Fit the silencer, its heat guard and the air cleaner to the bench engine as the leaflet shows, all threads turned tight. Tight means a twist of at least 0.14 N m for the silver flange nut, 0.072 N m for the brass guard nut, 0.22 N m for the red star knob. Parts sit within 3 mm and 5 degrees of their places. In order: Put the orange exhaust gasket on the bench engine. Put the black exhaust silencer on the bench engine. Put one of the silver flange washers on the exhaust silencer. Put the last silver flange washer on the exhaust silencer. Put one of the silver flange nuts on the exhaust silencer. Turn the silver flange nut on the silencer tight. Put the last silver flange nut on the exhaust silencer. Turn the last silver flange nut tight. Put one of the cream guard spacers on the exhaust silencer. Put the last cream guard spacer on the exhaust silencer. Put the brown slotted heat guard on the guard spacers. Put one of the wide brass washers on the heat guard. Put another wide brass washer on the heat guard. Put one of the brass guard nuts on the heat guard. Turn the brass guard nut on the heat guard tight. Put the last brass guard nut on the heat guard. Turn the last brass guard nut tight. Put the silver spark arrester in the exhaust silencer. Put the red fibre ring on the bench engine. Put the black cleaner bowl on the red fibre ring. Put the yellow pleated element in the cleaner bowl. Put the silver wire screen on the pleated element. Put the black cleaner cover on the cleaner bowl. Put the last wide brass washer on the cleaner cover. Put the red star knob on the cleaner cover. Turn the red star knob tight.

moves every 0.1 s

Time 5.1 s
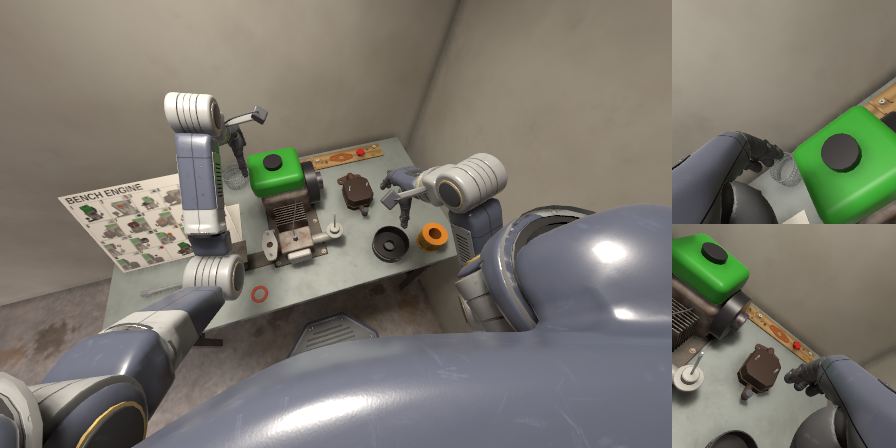C561 R538617325500600500472500596096t515488623i521606624m504606625r487607622l472604602e581625266 L438615362500600500528500404096t515512623i521394624m504394625r487393622l472396602e442614278 E484561

R500499499 L500499499
R501493499500499500500 L497495492500501500500
R503482499500497500500e521485523 L494488483500502500500
R506470500500494500500e539469535 L490480473500503500500
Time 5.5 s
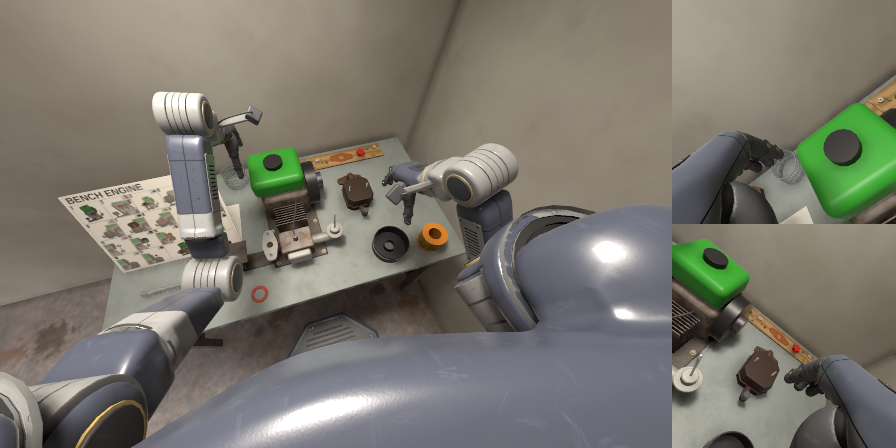C561 R539612325500600500469500595096t515488623i521606624m504606625r487607622l472604602e585623271 L437612358500600500526500403096t515512623i521394624m504394625r487393622l472396602e442614277 E484561

R508462500500491500500e550453537 L487475465500505500500
R509457500500489500500e551443531 L486472462500507500500
R509455499500488500500e546439520 L486471461500507500500
R507461499500489500500e534448509 L487475466500506500500
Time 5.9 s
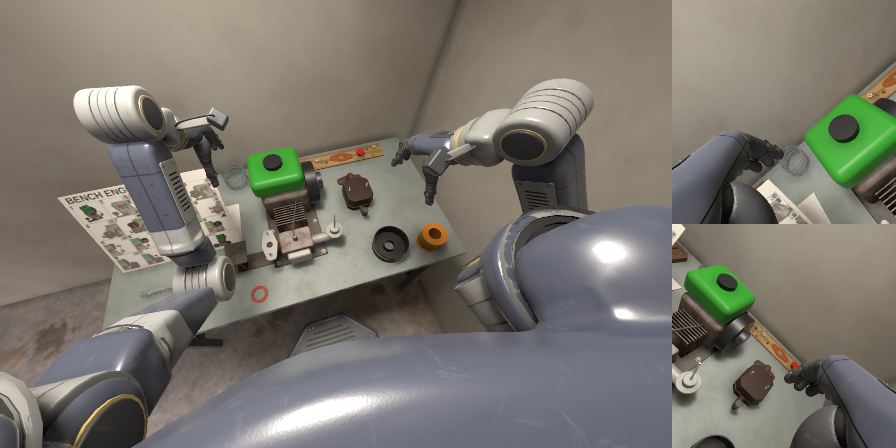C561 R543593326500600500454500589096t515488623i521606624m504606625r487607622l472604602e607599284 L431600342500600501517501401096t515512623i521394624m504394625r487393622l472396602e438614276 E484561

R504473498500492500500e521465502 L490482476499505500500e486494503
R503481499500494500500e514476499 L493486483499504500500e471493499
R502483499500494500500e511478498 L494486486500503500500e445488491
R502483499500495501500e510478497 L493489484500503499500e440485485
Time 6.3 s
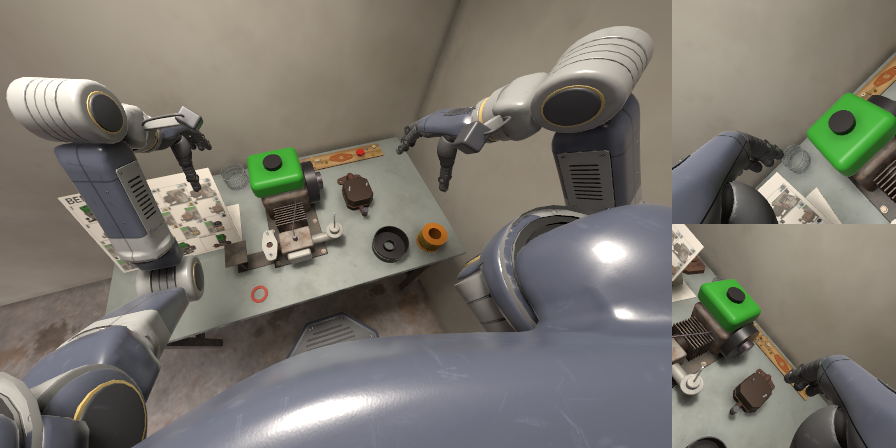C561 R545584326500600500445500583096t515488623i521606624m504606625r487607622l472604602e614585284 L428593334499600501511501401096t515512623i521394624m504394625r487393622l472396602e423611275 E484561

R503478499500494500500e511474496 L491488479499504499500e447482484
R507468499500491500500e509469501 L489480471500506499500e444474479
R509460499500489500500e509464500 L487473464500508499500e443467474
R508458499500489500500e507463501 L486471460500509499500e450465471
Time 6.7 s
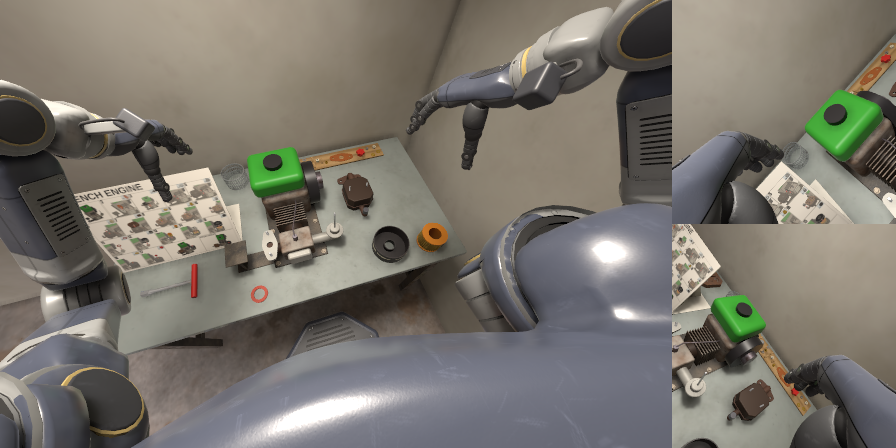C561 R548569327500600500434500575096t515488623i521606624m504606625r487607622l472604602e619571283 L423584321500600500501500400096t515512623i521394624m504394625r487393622l472396602e399600265 E484561

R508461500500491500500e503468503 L486471460500509499500e458466469
R506469500500493500500e502473500 L485471460500509499500e465468467
R504478500500496500500e503477496 L485469461500509500500e470468466
R503489499e502487496 L486469461500508500500e475469465
